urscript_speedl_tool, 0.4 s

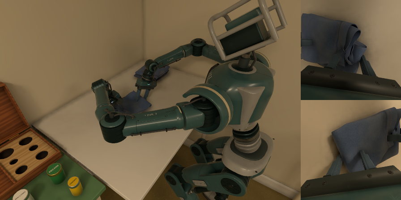R -53 660 893, -30 93 -24, -72 -38 -58, 52. L -177 661 774, 25 94 24, -67 35 -66, 53. Base. Camera 1465, 0 60 80, 100 -1 0

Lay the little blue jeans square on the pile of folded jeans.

speedl(in_tool([0.000, 0.010, 0.002, -0.21, 0.00, 0.00]), a=5) # right
rq_move(160) # right
speedl(in_tool([0.001, -0.010, 0.003, 0.19, 0.00, 0.00]), a=5) # left
rq_move(155) # left
set_base([0.000, 0.000, 0.000])
